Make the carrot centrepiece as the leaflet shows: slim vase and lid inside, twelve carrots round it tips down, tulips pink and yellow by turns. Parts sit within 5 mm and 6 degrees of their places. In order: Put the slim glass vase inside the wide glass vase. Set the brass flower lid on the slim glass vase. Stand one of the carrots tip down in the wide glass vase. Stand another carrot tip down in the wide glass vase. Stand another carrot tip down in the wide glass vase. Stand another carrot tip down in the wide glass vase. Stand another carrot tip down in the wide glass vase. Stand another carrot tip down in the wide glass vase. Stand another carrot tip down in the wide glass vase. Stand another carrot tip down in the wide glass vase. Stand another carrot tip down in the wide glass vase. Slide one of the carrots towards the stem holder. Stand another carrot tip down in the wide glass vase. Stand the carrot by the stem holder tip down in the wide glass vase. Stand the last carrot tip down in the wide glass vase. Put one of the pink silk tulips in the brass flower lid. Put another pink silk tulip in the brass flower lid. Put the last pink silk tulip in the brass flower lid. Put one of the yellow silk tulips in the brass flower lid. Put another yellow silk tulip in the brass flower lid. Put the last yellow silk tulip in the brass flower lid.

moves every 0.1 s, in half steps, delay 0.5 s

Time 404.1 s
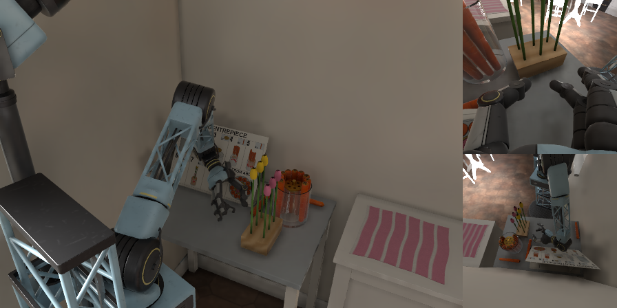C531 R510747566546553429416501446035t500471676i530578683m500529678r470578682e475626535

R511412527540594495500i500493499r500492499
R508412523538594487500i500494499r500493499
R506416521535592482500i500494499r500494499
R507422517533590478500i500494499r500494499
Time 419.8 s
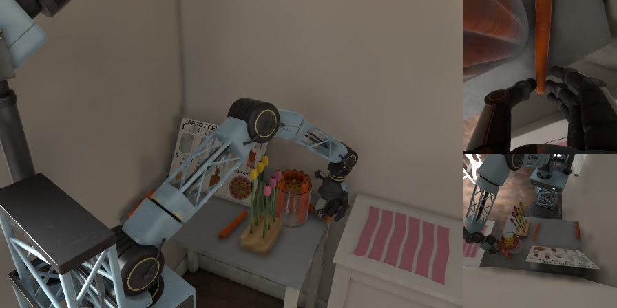C531 R597756560494600504588504547014t500482676i530528678m500519677r470528678e517626508

R465504451498532500500
R467504449498532500500
R469504449498528500500
R467506451498524500500
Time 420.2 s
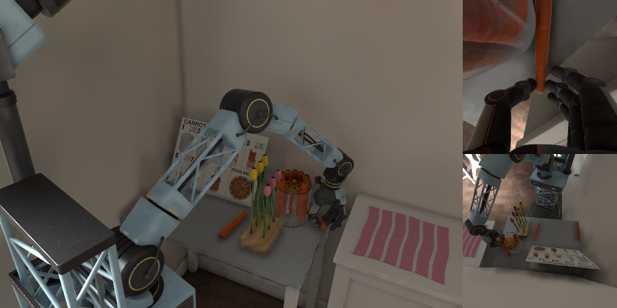C531 R590756548494600504598505521014t500482676i530528678m500519677r470528678e510617506

R467506451498522500500
R467508451496520501500
R467508451496518499500
R467506449498516498500
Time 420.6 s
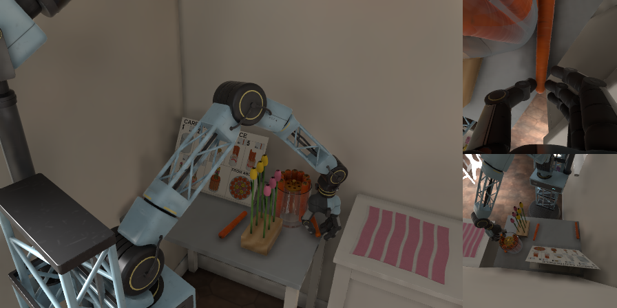C531 R584757539495600504600505500014t500482676i530528678m500519677r470528678e506612504

R470504446498512500500
R474502446498510502500
R475504448498508502500
R475502448498506500500
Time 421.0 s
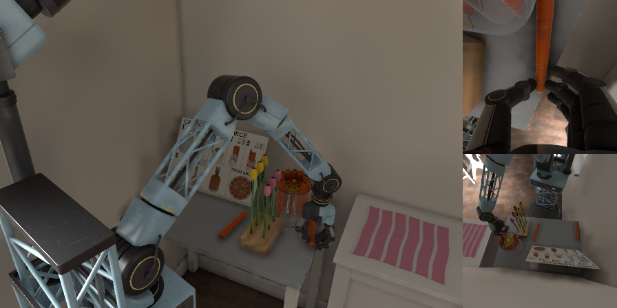C531 R577759528496600503598504483014t500482676i530528678m500519677r470528678e503607502

R476500445498504502500
R476500443498504502500
R476500443498504502500e495486483
R473500448498506502500
